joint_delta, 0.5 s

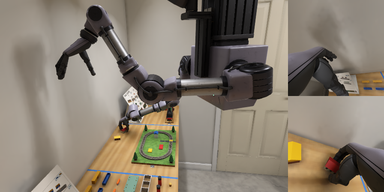R joints 1 38 62 12 -40 50, 404 -666 880, 0 0 -100, 64 -76 0, 44, tips 14 17 124, 23 76 125, 5 77 126, -11 40 66, -27 37 60. L joints 80 -22 71 162 115 -172, 623 -33 1485, 0 0 -100, -100 0 0, 96, tips 15 12 123, 26 -105 124, 5 -106 125, -16 -106 122, -40 -102 103. Torso joints 790. Base. Camera 528 714 1606, -21 -93 -30, -97 23 -5

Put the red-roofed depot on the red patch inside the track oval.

R502498495499503499483t500509500i499492500m500491500r500500499l500500500
